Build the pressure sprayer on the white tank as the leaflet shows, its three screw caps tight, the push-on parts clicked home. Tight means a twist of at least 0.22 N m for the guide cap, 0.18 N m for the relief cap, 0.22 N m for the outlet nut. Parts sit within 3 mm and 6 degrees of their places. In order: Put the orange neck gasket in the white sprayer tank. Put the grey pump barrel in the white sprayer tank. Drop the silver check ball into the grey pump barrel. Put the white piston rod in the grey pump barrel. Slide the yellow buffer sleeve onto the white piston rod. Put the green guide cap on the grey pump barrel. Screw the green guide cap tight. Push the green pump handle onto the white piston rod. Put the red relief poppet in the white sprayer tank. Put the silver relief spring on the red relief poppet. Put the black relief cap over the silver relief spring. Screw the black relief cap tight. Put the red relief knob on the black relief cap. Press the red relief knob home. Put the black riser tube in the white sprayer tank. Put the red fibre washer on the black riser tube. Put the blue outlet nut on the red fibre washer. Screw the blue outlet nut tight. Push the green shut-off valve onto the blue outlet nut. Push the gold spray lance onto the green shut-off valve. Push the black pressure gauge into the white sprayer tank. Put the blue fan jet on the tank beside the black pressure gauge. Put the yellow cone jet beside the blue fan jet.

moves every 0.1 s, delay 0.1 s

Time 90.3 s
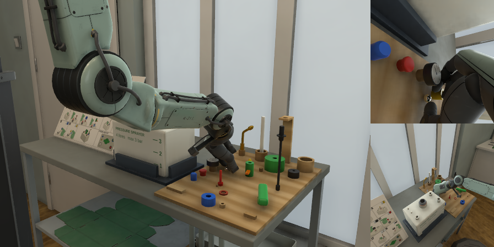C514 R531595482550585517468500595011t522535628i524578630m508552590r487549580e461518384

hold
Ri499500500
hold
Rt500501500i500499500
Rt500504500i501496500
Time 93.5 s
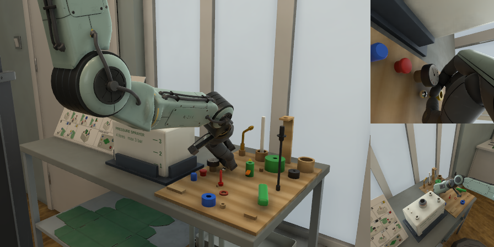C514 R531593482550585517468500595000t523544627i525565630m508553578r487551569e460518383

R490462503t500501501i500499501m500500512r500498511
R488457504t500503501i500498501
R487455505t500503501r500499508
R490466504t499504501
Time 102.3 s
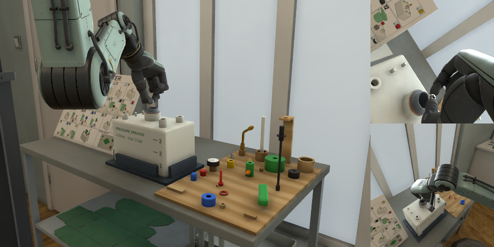C514 R473549501525597495537495593001t522541629i525569631m508554578r487551570e452518391

Rt500502500i500497499m500499501r500500501
Rm500499502r500499502
R500502499m500499503
R501507498t501503498r500499502
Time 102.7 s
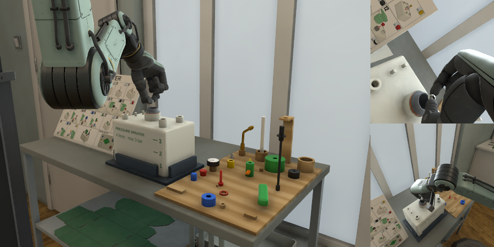C514 R473549501524597496537495593001t522541629i524569631m508553579r487550571e452518391

R502509498
R501507499
R500504500
R500502500
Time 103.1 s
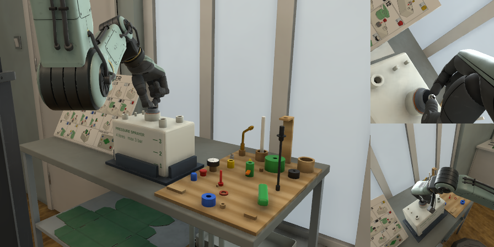C514 R473552501524597496537495593001t523541629i524569631m508552581r487550573e452518390

hold
hold
Rt500502500i500498499m500500501
Rt500501500i500499500
R500500500t500499500i500501500m500500499
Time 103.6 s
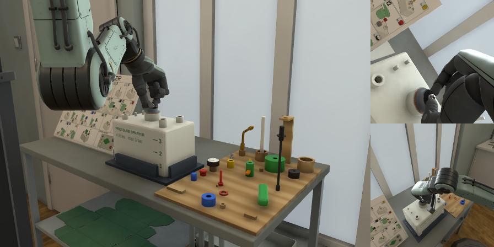C514 R473552501524597496537495593001t523541629i524569631m508552581r487550573e452518390

Rm500500499
Rt500499500i500501500
Rt500499500i500501500
Rt500497500i499503500
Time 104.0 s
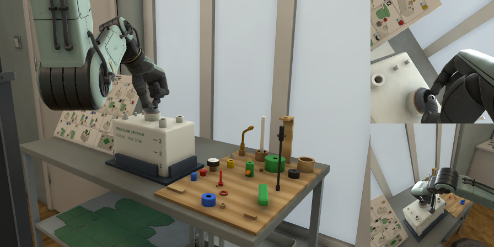C514 R473552501524597496537495593003t522540629i524570631m508552581r487550573e452518390

Rt500494500i499508500m500500503r500500502
Rt500495500m500500506r500499504
Ri500504499m500500506r500499505
R500499500m500500505r500499504
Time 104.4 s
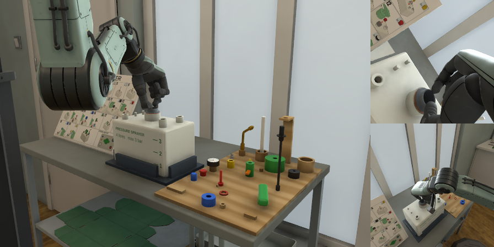C514 R473552501524597496537495593011t522535629i523576631m508552584r487549575e452518390

R500491500t500501500r500500503
R500482500m500500502
R500478500
R500479500t500501500
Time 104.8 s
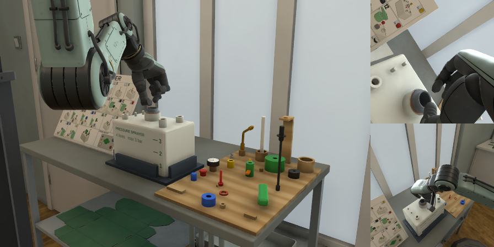C514 R473548501524597496536495593011t522535629i524577630m508552589r487548579e452518391

R500487500
hold
hold
Ri500500501
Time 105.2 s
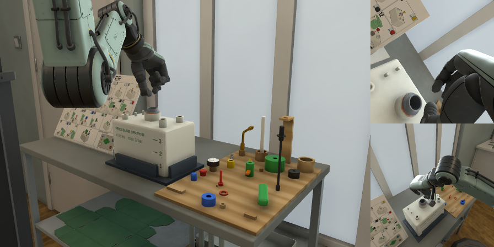C514 R473542501524597496536495593010t522535629i524578630m508552589r487549579e452517393

Rt500497505i499505507m499500505
Rt500484515i500519517m498506526
Rt499467519i503536518m498526549
Rt499460513i504536510m501564551
Rt499469503i503524501m502560531
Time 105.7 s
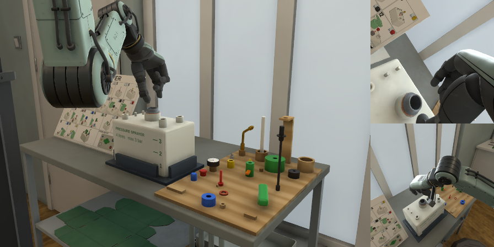C514 R473542501524597496537495593057t522511647i525608650m507566630r487549579e452517393

Rt498484498i505511498m501544509
Rm501519500
Ri503502500
Rt500499500
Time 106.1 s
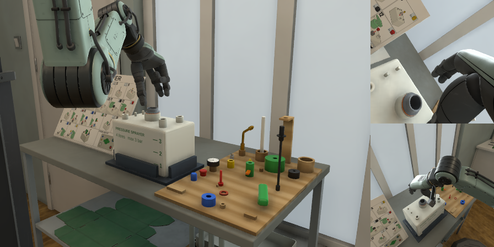C514 R473542501524597496537495593115t520488647i530625649m508624650r487549579e452517393

Rm500501500
hold
hold
hold
R511500500500500501500t500505501i500497501m500498500
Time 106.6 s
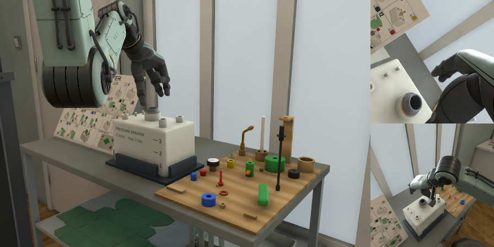C514 R473542501524597496537495593115t520487647i531625649m508626650r487549579e452517393

R521500500t500509501i500493501m500495500
R527500501501500501500t500511501i500490501m500492500
R529500501501500502500t500511500i500490500m500490500
R530501500t500510500i500490499m500489500
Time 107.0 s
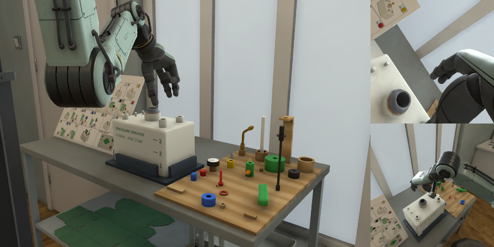C514 R483543501522597496537495593101t520498649i531616650m508619650r487549579e453517393

R530501500500500502500t499510500i500490500m500489501
R530501501t499510500i500490500m500489500
R530501501501500501500t500511500i500490500m500489500
R529502500501500502500t500511500i500490500m500490500
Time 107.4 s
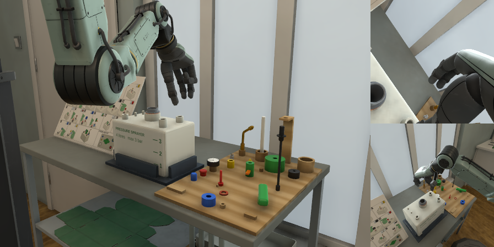C514 R496543501519598496536496593074t519510649i530603650m508605650r487549579e457517395

R529502500501500502500t500510500i500489500m500490500
R530502501501500502500t500509500i500489500m500489500
R530503501500501502500t500509500i500489500m500489500
R530503501500501502500t500509500i500489500m500489500
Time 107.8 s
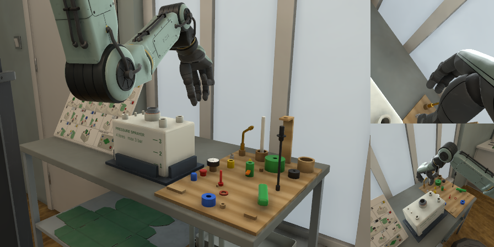C514 R509544502516599497537497593048t519523649i530589650m508591650r487549579e461516398

R529503501501500502500t500509500i500489500m500489500
R529503500501500503500t500509500i500494500m500495500
R529503500501500503500t500504500i500496500m500495500
R530504500501500503500t500500499m500499500
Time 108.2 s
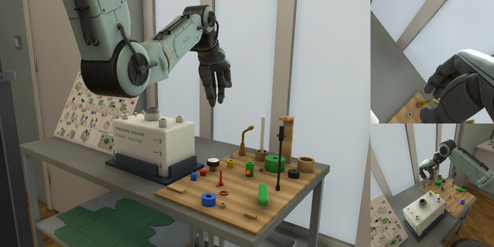C514 R522546502511599498537498593026t519534649i530578650m508580650r487549579e467514401

R530504501501500502500t500503499i500497499m500496499r500500499
R529504501501500502500t500501500i500500499m500498500r500500501
R529503500500500502500t500501500i500499500m500499500r500499500
R529504500500500502500t501504499i500498500m500498499r500500498
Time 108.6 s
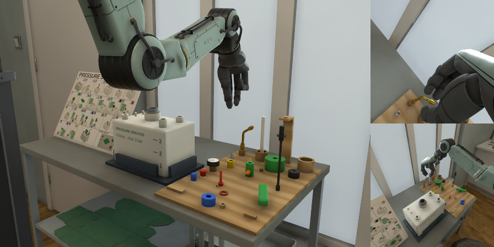C514 R535548502507600499537499593022t519535648i530576649m508577650r487548580e474511405

R529504500501500502500t501505499r500500496
R529505501501500503500t500500501i500502500m500500501r500500501
R529506501m500501501
R529506500501500502500
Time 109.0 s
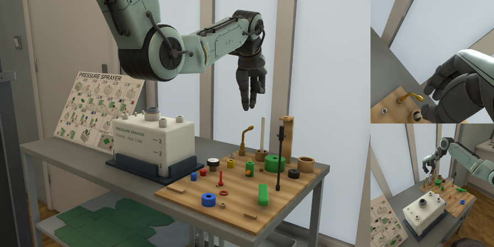C514 R548550503503600499537500593019t520537648i530575650m508576650r487548578e482508409

R529507500501500502500t500499500
R526507500
R522507500500500501500
R512504500
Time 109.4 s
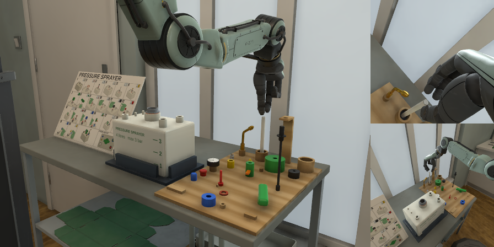C514 R560553503500600500537500593022t520536649i530577650m508576650r487548580e491503413

hold
hold
hold
R500500500
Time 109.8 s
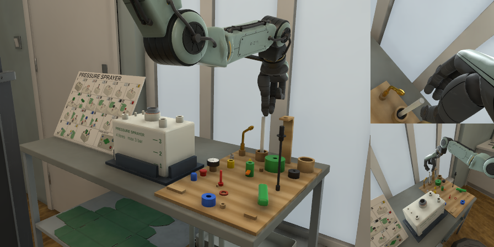C514 R561554503500600500537500593022t520536649i530577650m508576650r487548580e493501414

hold
R499504501
R495511502
R493516502
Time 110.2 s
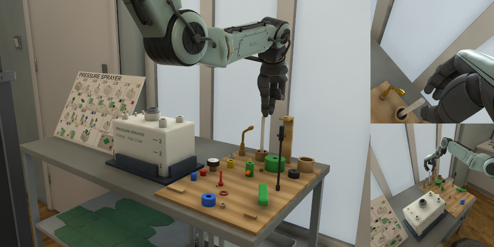C514 R561555503500600500537500593022t520536649i530577650m508576650r487548580e493501414

R496516501
R499511500
hold
hold
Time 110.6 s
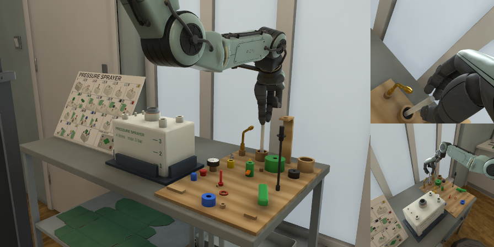C514 R560561504500600500537501593022t520536649i530577650m508576650r487548580e492502414

hold
Rt500504500i500497500m500496500
R500500500501500500500t500505500i500496500m500495500
Rt500505500i500496500m500495500
Rt500505500i500495500m500495500
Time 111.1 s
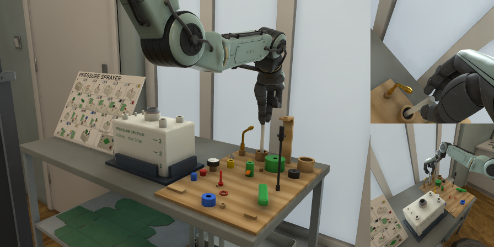C514 R560561504500600500537500593016t520539649i531574650m508573650r487548580e492502413

Rt500505500i500495500m500495500
Rt500505500i500495500m500495500
Rt500505500i500495500m500495500
R500498500t499500500i500499500m500495500
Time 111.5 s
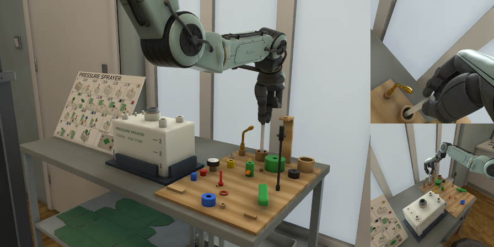C514 R560561504500600500537500593005t520544649i531569650m508567650r487548580e492502413

R500492500t500504498i500498499m500499499r500500499
R500485500t501508497i499497499m500498498r500500497
R500481500i499497499m500499498r500500496
R499480500i499496499m500497499r500500496
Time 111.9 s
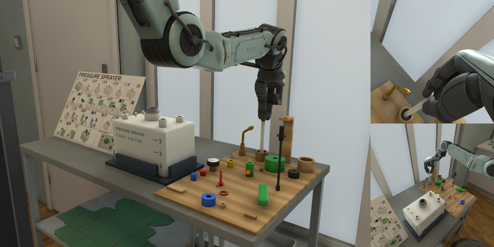C514 R560558504500600501537500593003t520545649i531568650m508565650r487548579e492502413

R495477498r500500496
R490473495t500507498r500500497
R481466492t500508498m499497498r500500497
R472460490t501509497i499495498r500501497
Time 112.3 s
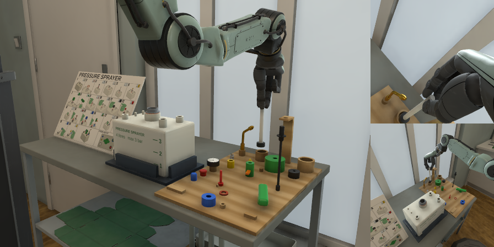C514 R558547503500600501537499593002t520546648i531568650m508565650r487548574e491503412

R467458488t501510497m500496498r500501497
R466457487i499494498m500497499r500501497
R465457487499499500500
R464459488r500501498
